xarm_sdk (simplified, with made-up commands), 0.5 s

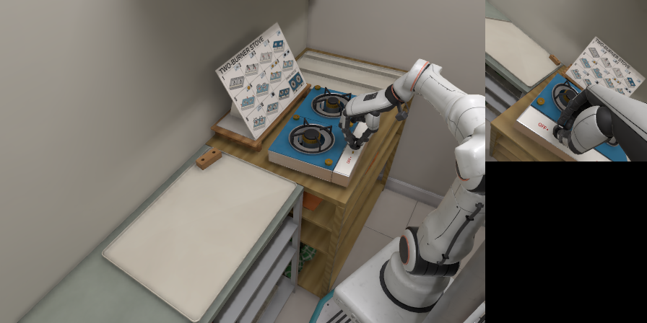R 451 -168 133, 1 0 -100, 91 41 1, 7, tips 21 51 176, 33 78 178, 9 79 177, -14 61 79, -31 59 72. Base. Camera -77 595 942, 60 -36 -71, -58 -81 -8
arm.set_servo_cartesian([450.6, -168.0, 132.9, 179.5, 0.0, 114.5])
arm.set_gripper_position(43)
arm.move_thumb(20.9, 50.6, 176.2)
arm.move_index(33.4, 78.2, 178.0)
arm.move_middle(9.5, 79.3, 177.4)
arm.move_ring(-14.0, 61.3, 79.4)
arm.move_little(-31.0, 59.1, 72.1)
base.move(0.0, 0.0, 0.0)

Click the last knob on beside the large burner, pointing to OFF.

arm.set_servo_cartesian([451.8, -167.1, 106.7, 178.1, -0.4, 112.6])
arm.set_gripper_position(0)
arm.move_thumb(22.9, 70.6, 169.2)
arm.move_index(30.9, 66.7, 173.5)
arm.move_middle(8.6, 70.2, 173.2)
arm.move_ring(-14.2, 61.7, 79.0)
arm.move_little(-30.4, 59.1, 72.2)
base.move(0.0, -0.1, 0.0)
